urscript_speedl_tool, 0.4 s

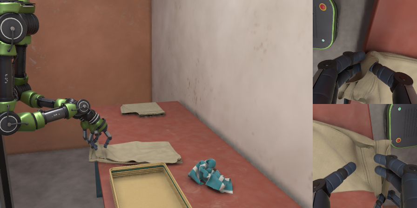R -286 661 1520, 4 99 13, -99 6 -14, 30, tips 0 -24 144, 12 23 146, -12 24 146. L -348 696 1654, 19 98 0, 91 -17 38, 0, tips 0 5 142, 12 -8 145, -12 -8 145. Base. Camera 1539, 0 28 96, 100 0 0

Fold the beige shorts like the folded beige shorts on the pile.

speedl(in_tool([-0.003, 0.019, 0.050, 0.01, 0.06, -0.04]), a=5) # right
rq_move(187) # right
set_thumb([0.000, -0.020, 0.008]) # right
set_index([0.000, 0.017, 0.004]) # right
set_middle([0.000, 0.015, 0.006]) # right
speedl(in_tool([0.000, 0.000, 0.000, 0.00, 0.00, 0.00]), a=5) # left
rq_move(255) # left
set_thumb([0.000, 0.000, 0.000]) # left
set_index([0.000, 0.000, 0.000]) # left
set_middle([0.000, 0.000, 0.000]) # left
set_base([0.000, 0.000, 0.000])
